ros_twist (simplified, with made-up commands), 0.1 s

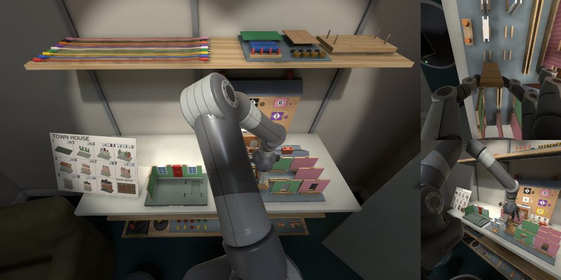R 478 -249 113, 3 -1 -100, 94 -35 3, 33, tips 0 -30 175, 30 103 173, 0 27 177, -30 99 175. Base. Camera 19 132 889, 68 -21 -70, -30 -96 0

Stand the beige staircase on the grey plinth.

twist: {linear: {x: 0.010, y: 0.089, z: 0.134}, angular: {x: 0.05, y: 0.02, z: -0.66}}
gripper: {position: 0.019}
thumb: {thumb_x: 0.000, thumb_y: 0.000, thumb_z: 0.000}
index: {index_x: 0.000, index_y: -0.015, index_z: 0.010}
middle: {middle_x: 0.000, middle_y: 0.000, middle_z: 0.000}
ring: {ring_x: 0.000, ring_y: 0.000, ring_z: 0.000}
cmd_vel: {linear: {x: 0.000, y: 0.000}, angular: {z: 0.00}}
